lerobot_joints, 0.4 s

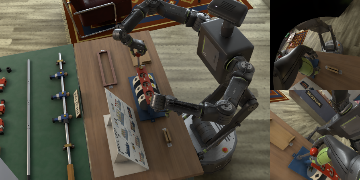R joints 110 36 -113 76 132 -113 -139, 442 -251 1079, 0 0 -100, -100 5 0, 28, tips 15 25 124, 24 68 125, 6 68 125, -10 42 56, -22 42 51. L joints 100 43 -92 75 132 -109 -105, 448 233 1099, 1 -1 -100, 82 57 0, 35, tips 15 -22 124, 24 -72 125, 7 -72 125, -10 -40 66, -21 -39 59. Torso joints 456. Base. Camera 884 1036 2392, -19 -60 -77, -94 35 -4
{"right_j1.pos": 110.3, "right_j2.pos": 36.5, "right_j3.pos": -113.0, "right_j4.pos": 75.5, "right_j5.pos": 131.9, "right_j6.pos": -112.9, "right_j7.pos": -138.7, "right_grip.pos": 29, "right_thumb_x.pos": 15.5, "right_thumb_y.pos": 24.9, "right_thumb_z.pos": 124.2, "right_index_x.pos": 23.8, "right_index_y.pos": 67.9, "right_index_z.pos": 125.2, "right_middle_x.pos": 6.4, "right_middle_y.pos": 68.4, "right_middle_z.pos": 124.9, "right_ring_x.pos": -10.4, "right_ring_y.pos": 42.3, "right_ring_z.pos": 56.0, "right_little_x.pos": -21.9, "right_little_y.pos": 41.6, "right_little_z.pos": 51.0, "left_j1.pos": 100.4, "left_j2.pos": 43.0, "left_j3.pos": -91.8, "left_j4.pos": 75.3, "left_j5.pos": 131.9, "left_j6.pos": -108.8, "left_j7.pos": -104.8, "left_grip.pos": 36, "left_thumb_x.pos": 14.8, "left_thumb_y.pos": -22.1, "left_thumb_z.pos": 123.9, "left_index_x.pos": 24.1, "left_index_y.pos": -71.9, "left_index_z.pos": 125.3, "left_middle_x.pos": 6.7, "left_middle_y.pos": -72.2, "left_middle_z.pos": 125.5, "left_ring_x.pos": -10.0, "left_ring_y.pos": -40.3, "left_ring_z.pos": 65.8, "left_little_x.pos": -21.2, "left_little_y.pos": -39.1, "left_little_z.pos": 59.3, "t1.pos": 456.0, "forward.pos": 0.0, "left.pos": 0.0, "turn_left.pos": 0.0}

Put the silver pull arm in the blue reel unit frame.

{"right_j1.pos": 109.8, "right_j2.pos": 36.5, "right_j3.pos": -112.9, "right_j4.pos": 75.6, "right_j5.pos": 131.5, "right_j6.pos": -112.5, "right_j7.pos": -138.8, "right_grip.pos": 14, "right_thumb_x.pos": 16.1, "right_thumb_y.pos": 41.3, "right_thumb_z.pos": 120.3, "right_index_x.pos": 22.6, "right_index_y.pos": 59.6, "right_index_z.pos": 123.3, "right_middle_x.pos": 6.2, "right_middle_y.pos": 60.0, "right_middle_z.pos": 122.2, "right_ring_x.pos": -10.7, "right_ring_y.pos": 42.5, "right_ring_z.pos": 55.7, "right_little_x.pos": -21.5, "right_little_y.pos": 41.6, "right_little_z.pos": 51.0, "left_j1.pos": 100.4, "left_j2.pos": 43.0, "left_j3.pos": -91.8, "left_j4.pos": 75.3, "left_j5.pos": 131.9, "left_j6.pos": -108.8, "left_j7.pos": -104.8, "left_grip.pos": 37, "left_thumb_x.pos": 14.8, "left_thumb_y.pos": -22.2, "left_thumb_z.pos": 123.9, "left_index_x.pos": 24.0, "left_index_y.pos": -71.7, "left_index_z.pos": 125.3, "left_middle_x.pos": 6.7, "left_middle_y.pos": -72.1, "left_middle_z.pos": 125.5, "left_ring_x.pos": -10.1, "left_ring_y.pos": -39.9, "left_ring_z.pos": 66.1, "left_little_x.pos": -20.9, "left_little_y.pos": -39.1, "left_little_z.pos": 59.5, "t1.pos": 456.0, "forward.pos": 0.0, "left.pos": 0.0, "turn_left.pos": 0.0}
